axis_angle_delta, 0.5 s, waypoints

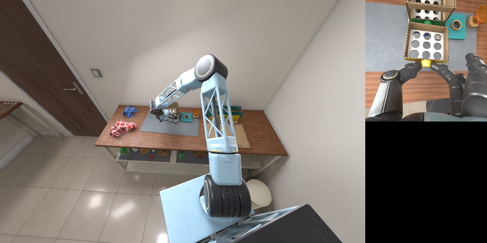R 791 70 960, 35 -27 -90, -46 -88 9, 17, tips 0 -22 175, 30 101 174, 0 19 178, -30 98 175. Camera 14 177 1781, 63 -22 -74, -32 -95 0

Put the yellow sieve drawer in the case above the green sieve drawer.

position: 1.6 -1.5 0.5; rotation: 0.09 0.94 -0.32 0.8; gripper: 0.3; thumb: 0.0 1.2 -0.4; index: 0.0 -0.9 0.3; middle: 0.0 -1.9 -0.7; ring: 0.0 -0.8 0.3
